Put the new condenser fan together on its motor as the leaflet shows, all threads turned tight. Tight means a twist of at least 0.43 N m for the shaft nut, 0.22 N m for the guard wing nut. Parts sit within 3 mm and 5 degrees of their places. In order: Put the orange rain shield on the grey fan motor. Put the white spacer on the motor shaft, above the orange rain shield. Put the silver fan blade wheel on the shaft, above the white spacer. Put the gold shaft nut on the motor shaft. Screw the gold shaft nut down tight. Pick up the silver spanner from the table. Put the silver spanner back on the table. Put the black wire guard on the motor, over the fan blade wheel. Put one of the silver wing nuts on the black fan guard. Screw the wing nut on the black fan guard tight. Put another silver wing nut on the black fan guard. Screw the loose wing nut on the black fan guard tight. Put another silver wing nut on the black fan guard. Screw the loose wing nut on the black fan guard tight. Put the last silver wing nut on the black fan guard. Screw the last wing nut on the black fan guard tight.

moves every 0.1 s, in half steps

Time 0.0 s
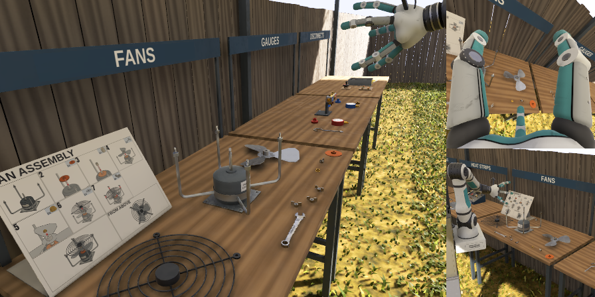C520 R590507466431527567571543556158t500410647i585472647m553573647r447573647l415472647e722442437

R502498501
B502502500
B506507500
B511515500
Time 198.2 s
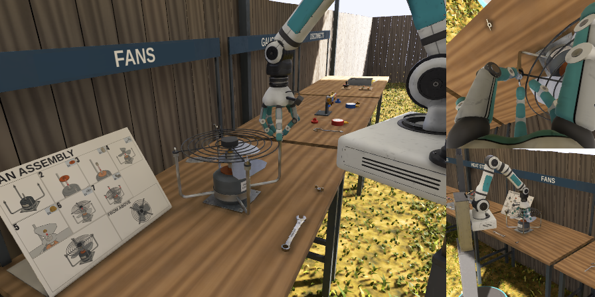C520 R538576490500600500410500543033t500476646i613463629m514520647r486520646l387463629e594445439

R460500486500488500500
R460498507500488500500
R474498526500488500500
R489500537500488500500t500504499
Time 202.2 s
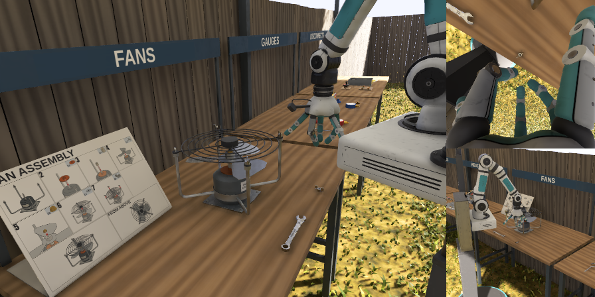C520 R572584484500600500577500564028t500478646i610465632m513518646r487518646l389463630e606442434

R509608496l499500499
R504608499i503499497
R502600501
R502586499
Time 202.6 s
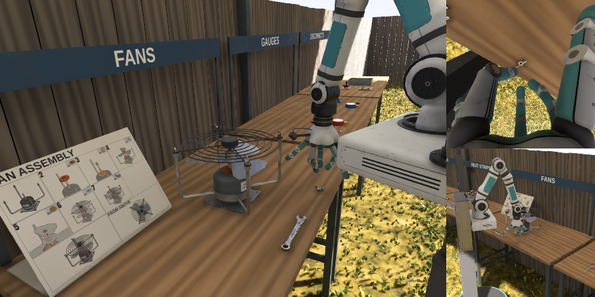C520 R573610483500600500577500564029t500478647i611464631m513518647r487519647l388463629e592451455

R502566499
R502546499
R502526499
hold
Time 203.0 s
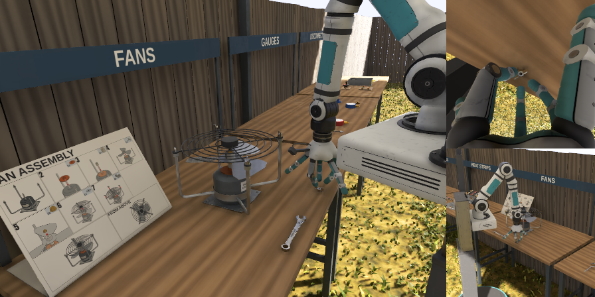C520 R573621483500600500577500564029t500478647i611464631m513518647r487519647l387463629e586459465

hold
hold
R504504501
R503512503500502500500
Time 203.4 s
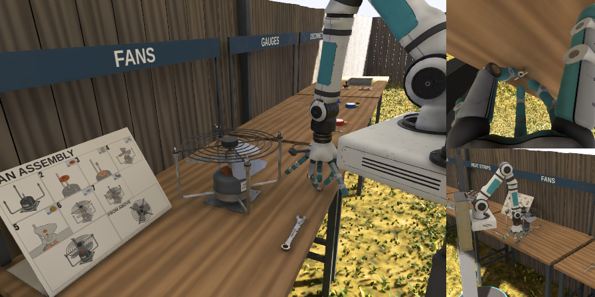C520 R573621483500600500577500564029t500478647i611464631m513518647r487519647l387463629e586459465

R502520501
R502524499t500502500i502499498m499498500r501498500
R502520499t500505500m497496500r503495500
R502512501t500509500m495493500r505493500
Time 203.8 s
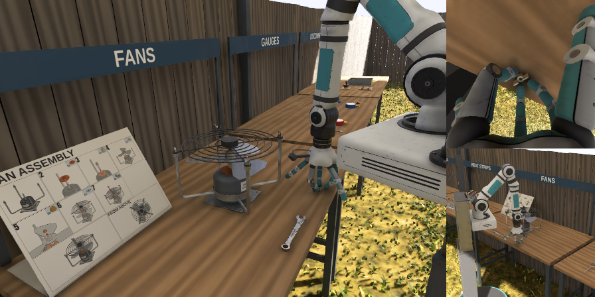C520 R573626483500600500577500563026t500479647i612464630m513517647r488517647l387463629e583463469

R502504501t500505500m496496500r503495500
Rt500505500m496495500r504495500
Rt500502499m498498499r502498499l500500501
Rt500506497i498501502m497495497r503496497l502501503
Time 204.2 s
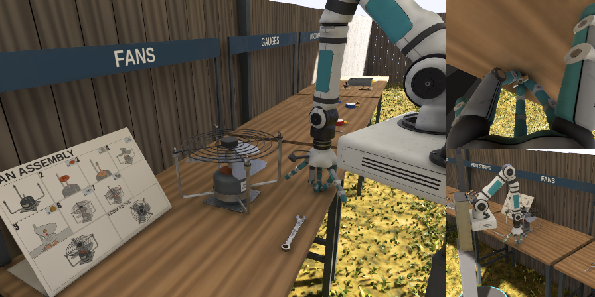C520 R573627484500600500577500563013t500486647i613463629m509512647r491512647l387463629e583464469

R502496499t500507496i494502505m496495496r504495496l506502505
R502482501i492502507r503495497
R502462499i492502507m497497498l509503507
R502436499i495502504l505502504
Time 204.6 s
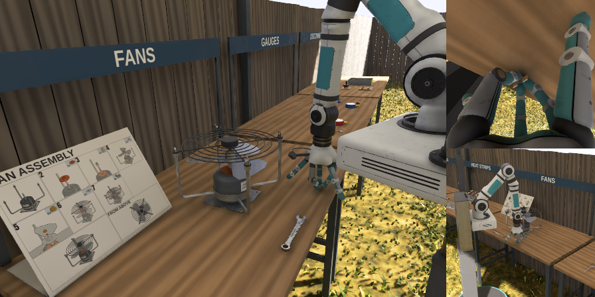C520 R573624484500600500577500563010t500487646i605466636m507510646r492511646l395466636e585460466

R502418499i496501503l503501502
R502402501
R502392501
R500388500
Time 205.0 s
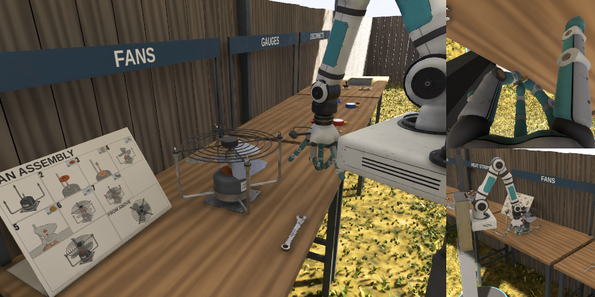C520 R573606484500600501577500563010t500487646i601467639m507511646r492511646l403468642e597447449

R496388499
R488390497498500499500
R476394495
R458402494498498499500
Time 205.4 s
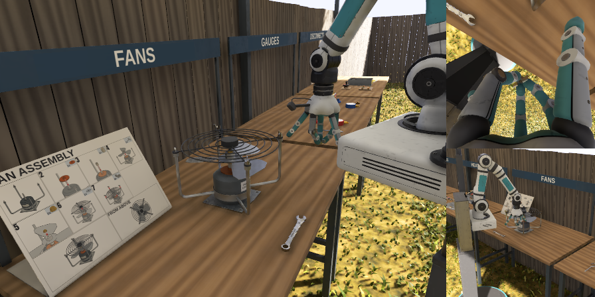C520 R571580483500600500577500563010t500487646i600467640m507511646r492511646l404469642e610440429

R440410493498494499500
R422426490500486500500
R408444488500478500500
R398464487498470501500
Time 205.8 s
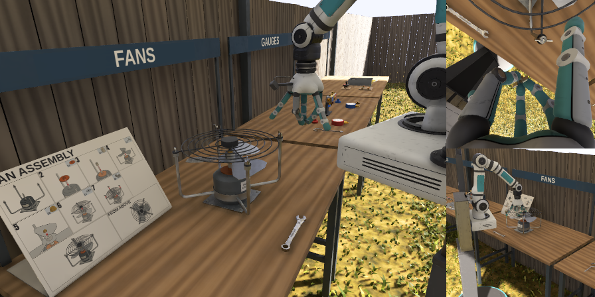C520 R555564481500600501571499571010t500487646i600467640m507511646r492511646l404469642e612440423

R393480488498466501500
R394492486499464502500
R394498486499462502500
R392498486499460502500
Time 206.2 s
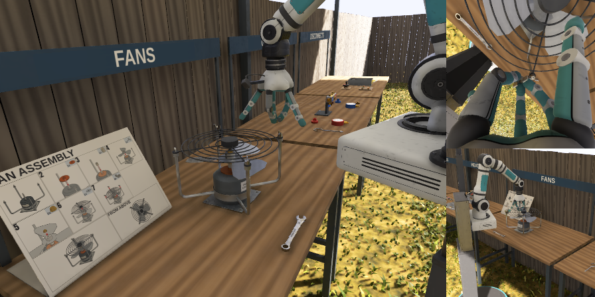C520 R531561478501600500550500587010t500487646i600467640m507511646r492511646l404469642e601442430

R392498486499458502500
R394498484499458502500
R394500484499458502500
R394500484499458502500
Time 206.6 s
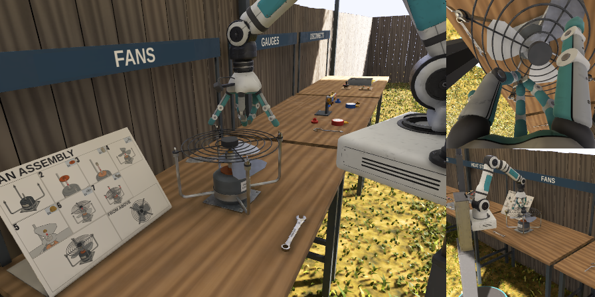C520 R507561475501600500521500598010t500487646i600467640m507511646r492511646l404469642e586447435

R394498484499458502500
R394498484499460502500
R392500484499460502500
R392502484499462502500
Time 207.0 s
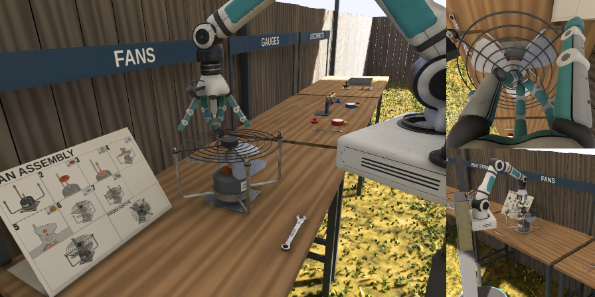C520 R484561471501600500490500600010t500487646i600467640m507511646r492511646l404469642e570455438

R394506484499464502500
R400514486501468502500
R408522486501474502500
R430530490499482502500
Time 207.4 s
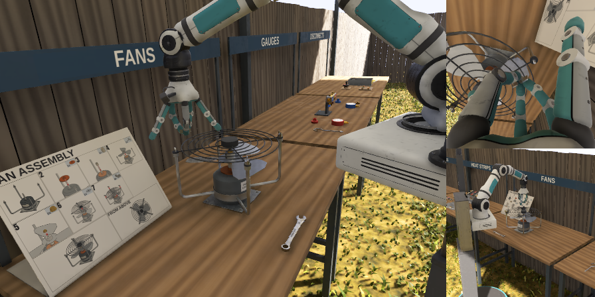C520 R462565468501600500467500594010t500487646i600467640m507511646r492511646l404469642e554469439

R454536493499488502500
R480530496499492502500
R496520499
R502508501
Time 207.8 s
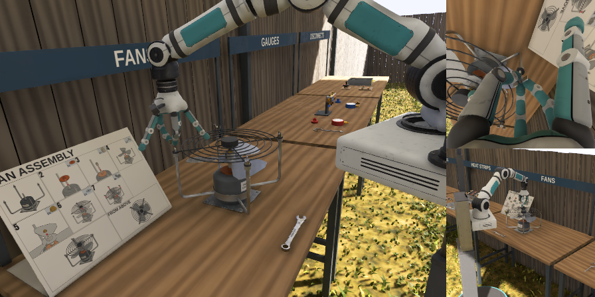C520 R455571467500600500461501592010t500487646i600467640m507511646r492511646l404469642e548476440

hold
hold
hold
R504504499
R504508499
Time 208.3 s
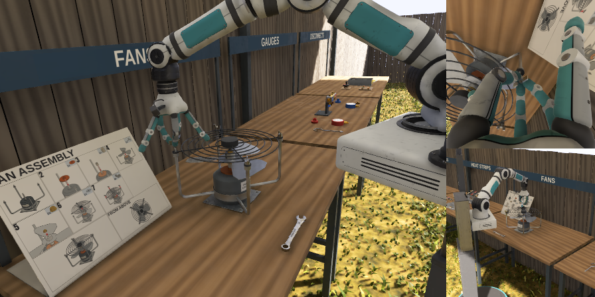C520 R455572467500600500461500592010t500487646i600467640m507511646r492511646l404469642e548476440

R504510501
R504506501
R504504499
R502504499
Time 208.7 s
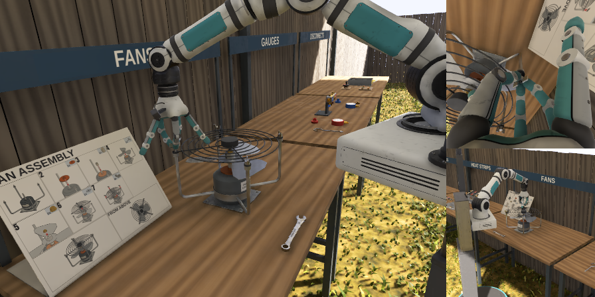C520 R455575468500600499461500592010t500487646i600467640m507511646r492511646l404469642e547477440

hold
hold
hold
hold
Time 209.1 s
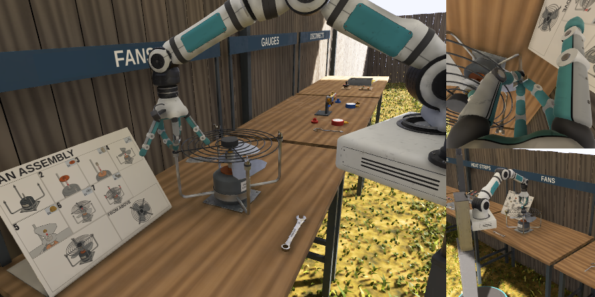C520 R455575468500600500461500592010t500487646i600467640m507511646r492511646l404469642e547477440

hold
R504500499
R504504499
R504506499
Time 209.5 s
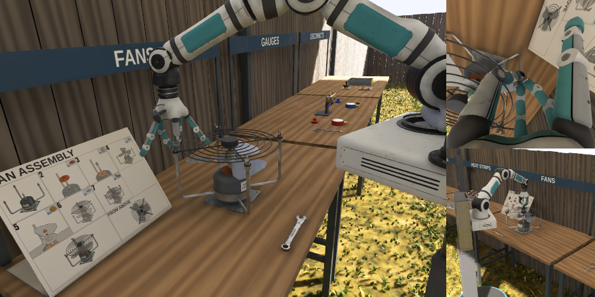C520 R455575468500600500461500592010t500487646i600467640m507511646r492511646l404469642e547478440

Rt500504498m499497499r502496498l497499498
R502500501t500502499m500499499r501499499l499500499
Rt500499500m500501500r500501500l499500500
Rm500501500r499501500
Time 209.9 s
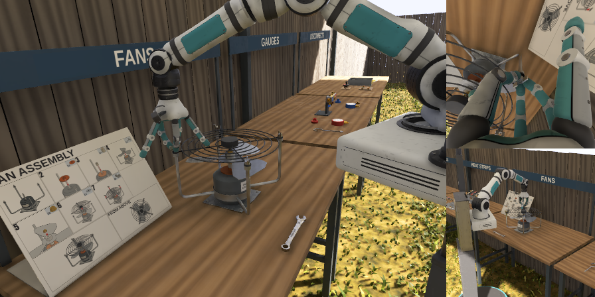C520 R455576468500600500461500592011t500486646i600467640m508511646r492511646l405469643e547478440

R504500499t500499500r499501500
Rm501501500r499501500
Rt500497500i502500499m502503500r498503500l498499499
Rt500493500i505499496m505506500r496506500l493498495
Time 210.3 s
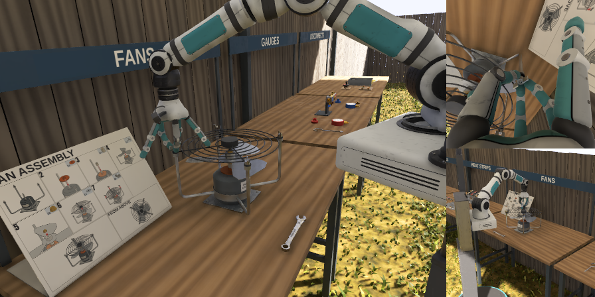C520 R455577468500600499461501592014t500485646i601467639m508512646r491513646l403469642e547478440

Rt500491500i505498496m506507500r495507500l491497493
Ri504499497m505506501l491497493
Ri510497492r497503501
Ri508498493
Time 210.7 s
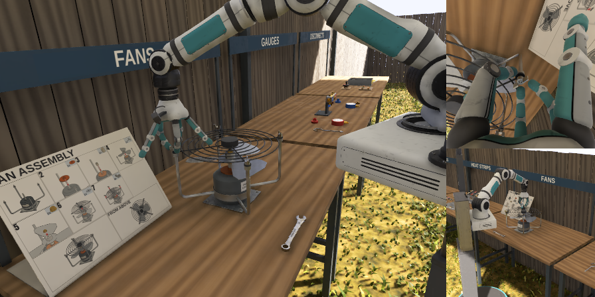C520 R455577468500600500461500592031t500476646i605466636m514519646r486519646l396466637e547478440

R506496502i507498494l492497493
R519492512
R533488524l496499497
R527490537i503499497l497499497
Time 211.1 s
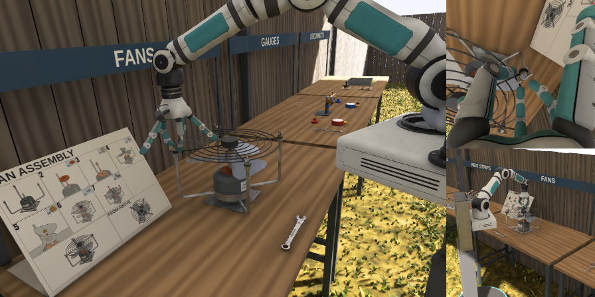C520 R458576470500600500461500592032t500476646i611464631m514519647r485520647l389464631e549475441

R513496541
R493498540
R479498531502500501500i503499497
R473498513502498501500i503499497
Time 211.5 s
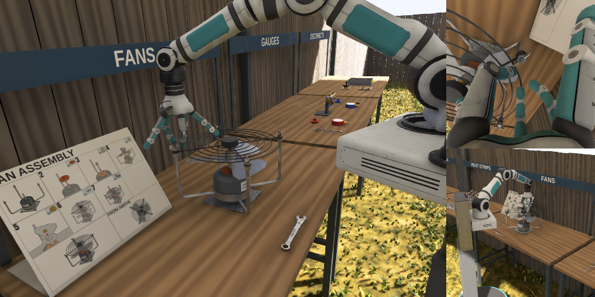C520 R458575478500600499461500592032t500476646i610464631m514519647r485520647l387463629e548479445

R476498495500496500500
R499496483500492500500
R521498479500490500500
R523496469500490500500
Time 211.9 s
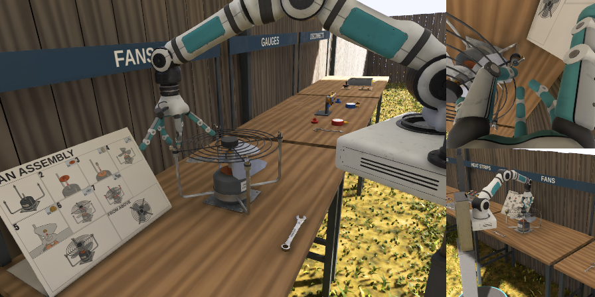C520 R455575477500600500457500590031t500478645i611464631m514519647r485520647l387463629e547479444

R512498458500490500500t500497502
R489500457500488500500t500496502
R472500467500488500500t500495503
R460500486500488500500t500496502
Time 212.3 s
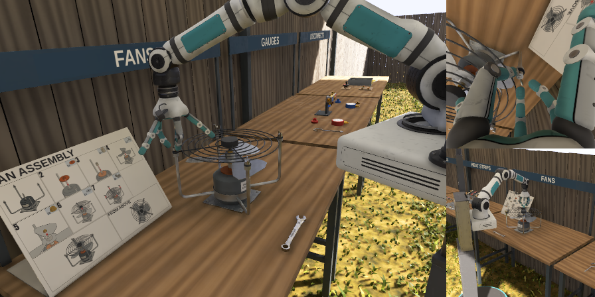C520 R454575469501600500449500586032t500476647i611464631m514519647r485520647l387463629e546479441

R460498509499488502500t500497501
R473498530499488502500
R490498541500488500500t500502499
R514498537502488501500t500504498
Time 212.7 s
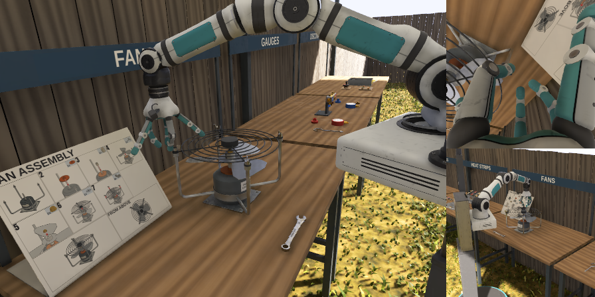C520 R447576473501600500442501581036t500470649i611464631m514519647r485520647l387463629e542488443

R532498528501488502500t500506498
R549496512500488500500t500505498
R548496491500488500500
R532500468500488500500
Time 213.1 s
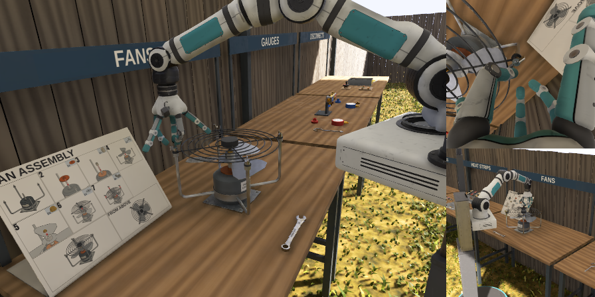C520 R454575476499600500435500576030t500479645i611464631m514519647r485520647l387463629e546480444

R513500454501488498500t500497501
R489500457501488498500t500495502
R472500467500486500500t500494502
R460500486500488500500t500495502
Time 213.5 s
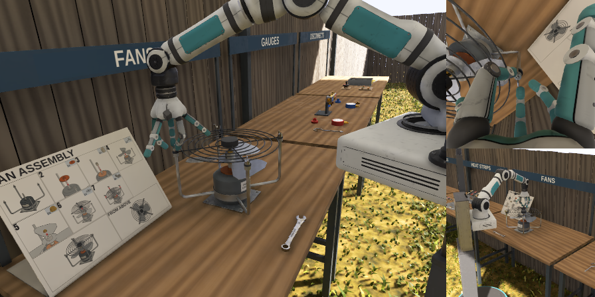C520 R453576468500600500428500570032t500476646i612464630m514519647r485520647l387463629e545480440

R459496507499488502500
R471498527499488502500
R491498539499488502500
R514498537500490500500t500504499
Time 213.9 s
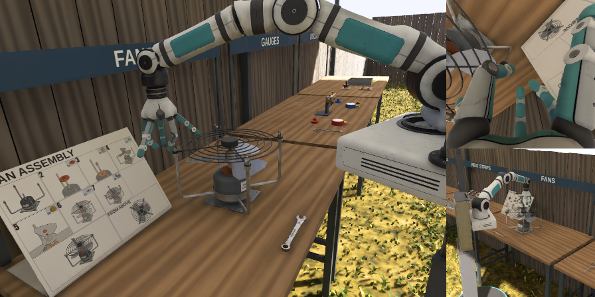C520 R446576472500600499422500563036t500471648i612464630m514519647r485520647l387463629e541488443

R533498530502488501500t500505499
R546496513502488501500t500504499
R548498491500488500500
R535498466500488500500
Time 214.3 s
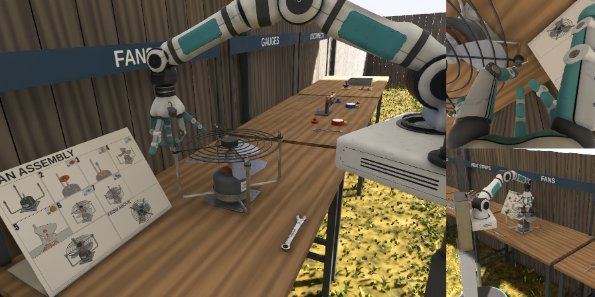C520 R453576475500600500418500557030t500480645i612464630m514519647r485520647l387463629e545481443

R513498454500486500500t500496501
R490500455500486500500t500495502
R472500467500488500500t500495502
R465498486500490500500t500496501
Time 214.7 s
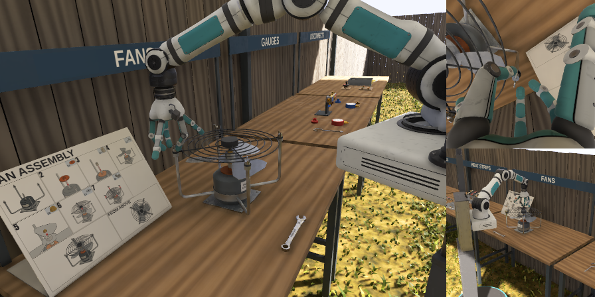C520 R453576467500600500413500549032t500476647i612464630m514519647r485520647l387463629e545481440

R468498503500490500500t500499500
R477498514500492500500
R488498519499494502500t500504499
Rt500505498
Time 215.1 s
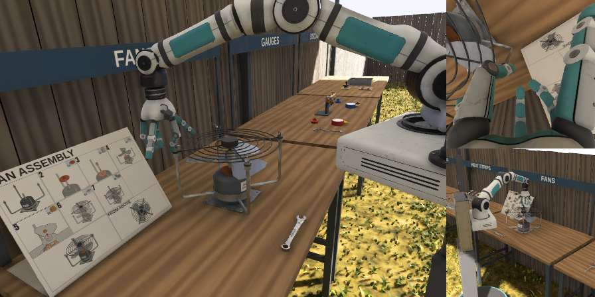C520 R446576468500600500410501543036t500470648i612464630m514519647r485520647l387463629e541488441

R502496507t500506498
Rt500507498
Rt500507498
Rt500506498
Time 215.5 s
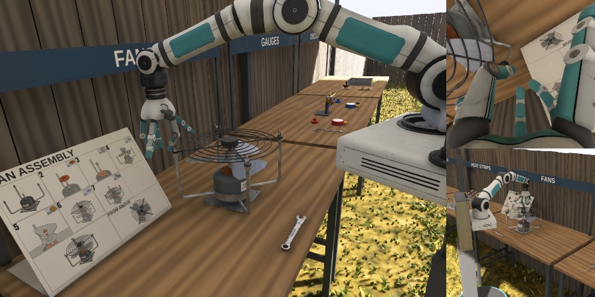C520 R446576469500600500410500543033t500475647i612464630m514519647r485520647l387463629e541488441

Rt500505498
hold
R505496506500498500500
R502496515500496500500
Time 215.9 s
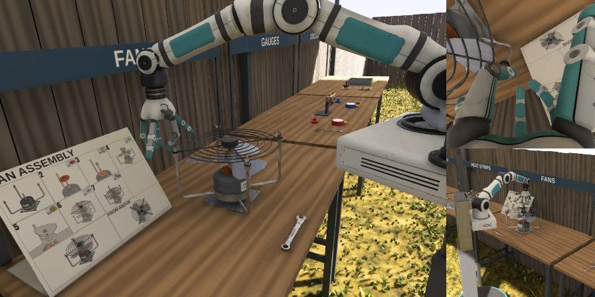C520 R446576469500600500410500543031t500477646i612464630m514519647r485520647l387463629e541488442

R504498524502494501500t500502499
R519498526502490501500t500501499
R536498521500488500500
R545498503500488500500t500498501
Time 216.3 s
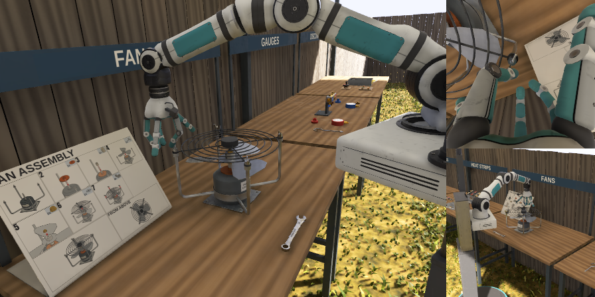C520 R447576473500600500407500537029t500480645i612464630m514519647r485520647l387463629e543486443

R542498483500488500500t500496502
R529498465500488500500t500494502
R511500455500488500500t500493503
R487500457500488500500t500493503
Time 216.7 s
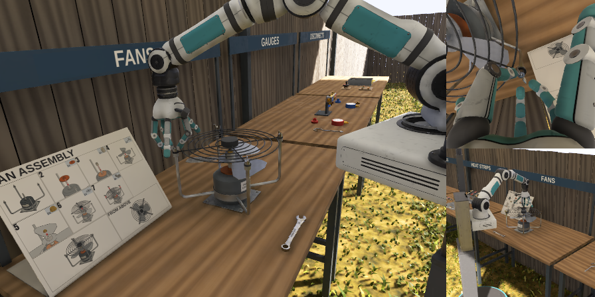C520 R454576470500600500404500529030t500479645i612464630m514519647r485520647l387463629e546479441

R471498469500488500500t500495502
R462498489500490500500
R462498508500490500500
R476498526500488500500t500503499
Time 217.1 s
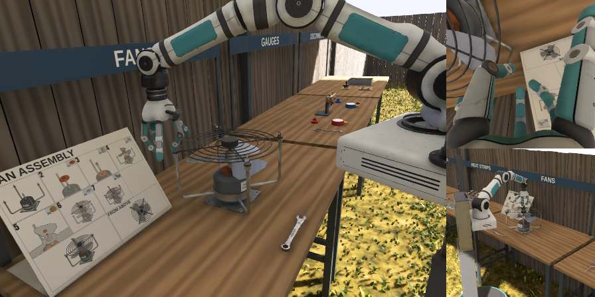C520 R446576465500600500402500520036t500470648i612464630m514519647r485520647l387463629e542486440

R491498537499488502500t500505498
R514496539499488502500t500506498
R532496534500488500500
R539496515502488501500t500501500
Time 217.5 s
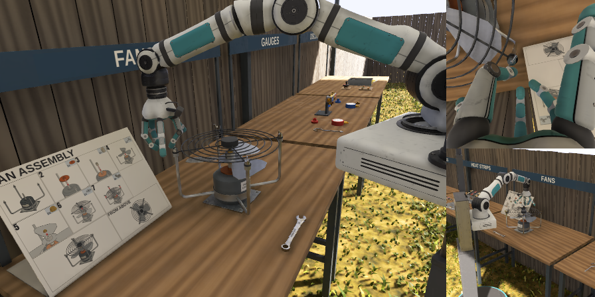C520 R447576472500600500401500512031t500478645i612464630m514519647r485520647l387463629e542487443

R538498496
R529498485500508500500t500497502
R521500485500528500500t500496502
R513500489500564500500t500495503
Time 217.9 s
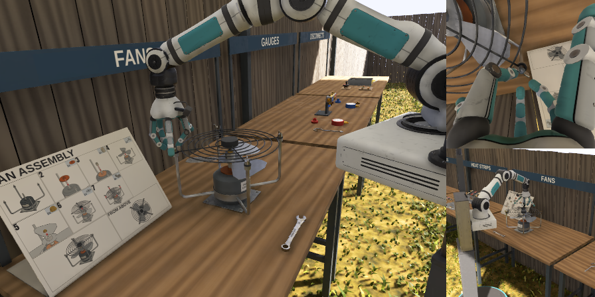C520 R452576471500600500401500514030t500480645i612464630m514519647r485520647l387463629e545481442

R510498493500592500500t500494502
R508498494500602500500t500494502
R504498495500598500500t500494502
R500498492499588502500
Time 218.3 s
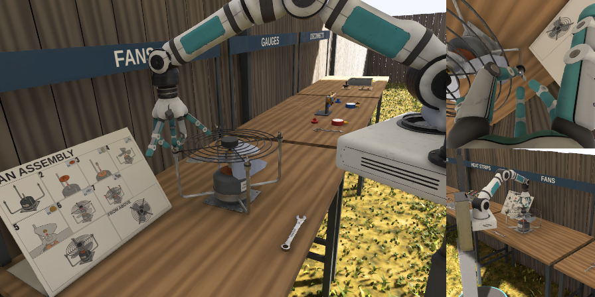C520 R454576471501600500435500576032t500477646i612464630m514519647r485520647l387463629e546480442

R496496491499578502500t500495502
R492496491499568502500
R490496493499556502500
R486496492501534504500
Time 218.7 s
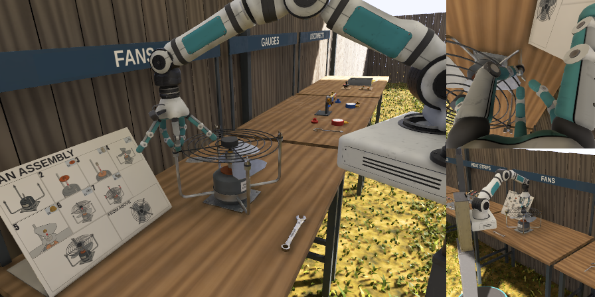C520 R456576471502600500477500597033t500475647i612464630m514519647r485520647l387463629e546480442

R484496491501516504500t500496501
hold
hold
R499494496
